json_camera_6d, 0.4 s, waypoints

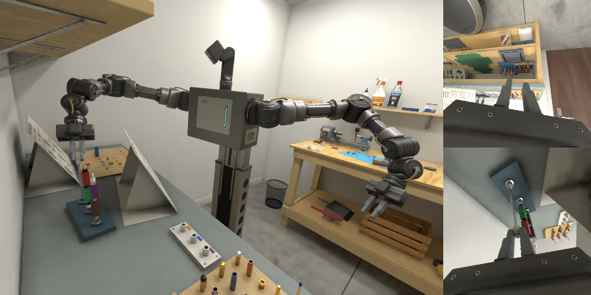R -508 35 705, 25 93 -27, 85 -7 53, 13. L 521 231 703, -67 73 -8, 36 23 -91, 22. Base. Camera 1341, 9 -96 -28
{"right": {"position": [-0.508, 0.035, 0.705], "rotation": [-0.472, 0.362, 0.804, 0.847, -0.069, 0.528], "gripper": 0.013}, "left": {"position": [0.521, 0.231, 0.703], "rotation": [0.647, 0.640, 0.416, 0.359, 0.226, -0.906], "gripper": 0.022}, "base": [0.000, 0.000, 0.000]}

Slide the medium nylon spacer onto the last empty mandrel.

{"right": {"position": [-0.516, 0.119, 0.729], "rotation": [-0.471, 0.361, 0.805, 0.846, -0.073, 0.528], "gripper": 0.008}, "left": {"position": [0.520, 0.231, 0.703], "rotation": [0.647, 0.639, 0.416, 0.359, 0.225, -0.906], "gripper": 0.022}, "base": [0.000, 0.000, 0.000]}
